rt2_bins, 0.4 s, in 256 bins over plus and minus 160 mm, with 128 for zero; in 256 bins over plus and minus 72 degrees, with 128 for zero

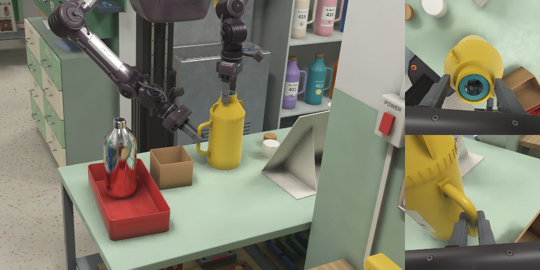R 497 -79 113, 61 58 -54, 69 -72 -1, 13. L 495 20 248, 0 0 -100, 69 -73 0, 68. Base. Camera 1995 -845 924, -80 42 -43, 44 90 5

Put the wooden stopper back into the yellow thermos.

0 128 128 128 128 128 128 254 125 129 143 128 128 128 98 128 128 128
